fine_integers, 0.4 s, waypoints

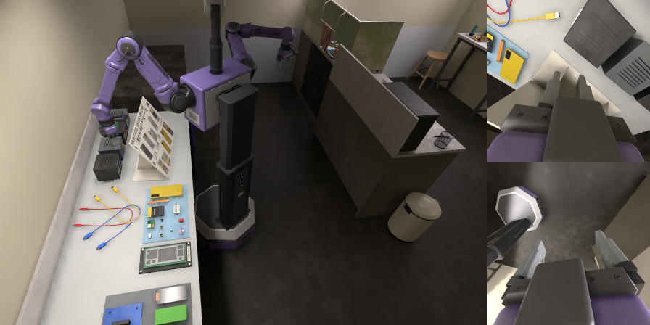R 78 -613 325, 0 0 -100, 0 -100 0, 94. L 249 508 195, -16 2 -99, 97 -18 -16, 32. Base. Camera -898 846 1154, 46 -54 -71, -72 -69 6
7783,-61298,32549,-31404,6,3,9400,24915,50812,19523,-23198,-19311,1581,3207,0,0,0

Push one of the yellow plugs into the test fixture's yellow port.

7783,-61313,32544,-31412,15,-6,9400,22418,56473,14852,-28111,-13795,114,3207,5,0,0
